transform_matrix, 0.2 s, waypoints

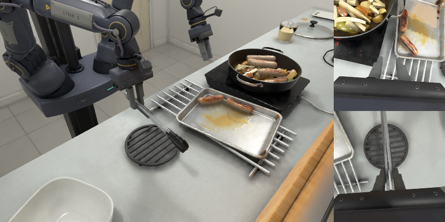R 545 -56 162, 13 0 -99, -6 -100 0, 17. L 503 340 162, 52 -5 -85, 20 -97 17, 30. Camera 987 -370 585, -54 54 -65, 70 71 1
right matrix: 0.990 -0.059 0.129 0.545 -0.060 -0.998 -0.003 -0.056 0.129 -0.005 -0.992 0.162; gripper: 0.017
left matrix: 0.833 0.198 0.517 0.503 0.257 -0.965 -0.045 0.340 0.490 0.171 -0.855 0.162; gripper: 0.030

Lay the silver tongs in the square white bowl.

right matrix: 0.984 -0.123 0.129 0.549 -0.122 -0.992 -0.016 -0.111 0.130 0.000 -0.991 0.163; gripper: 0.000
left matrix: 0.833 0.198 0.517 0.503 0.257 -0.965 -0.044 0.340 0.490 0.170 -0.855 0.162
